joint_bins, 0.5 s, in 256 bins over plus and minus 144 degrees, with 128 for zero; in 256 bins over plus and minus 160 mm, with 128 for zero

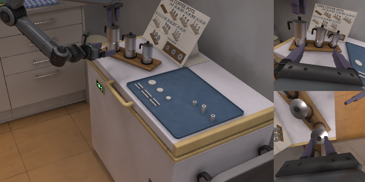R joints 85 -2 -113 78 -66 0 127, 449 46 201, 0 0 -100, -69 72 0, 33. L joints 7 31 -103 94 68 -4 -154, 263 22 120, 85 -48 -23, -49 -87 0, 94. Torso joints 617. Base. Camera -1231 -519 951, 80 20 -57, 26 -97 3

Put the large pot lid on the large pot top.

136 135 130 147 125 129 139 204 128 128 128 128 128 128 128 255 128 128 128 128
